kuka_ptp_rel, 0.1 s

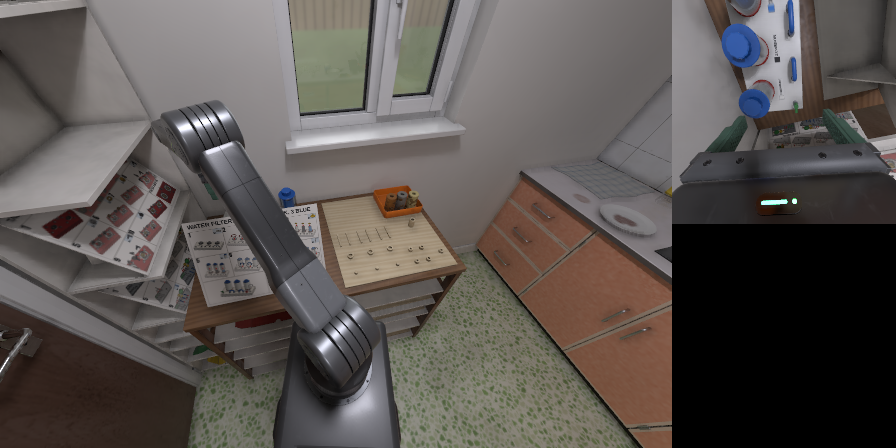R joints -45 57 41 0 82 130, 585 442 266, 0 0 -100, -100 -10 0, 110. Torso joints 535. Base. Camera -87 5 777, 69 2 -72, 2 -100 0

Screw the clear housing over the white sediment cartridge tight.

END
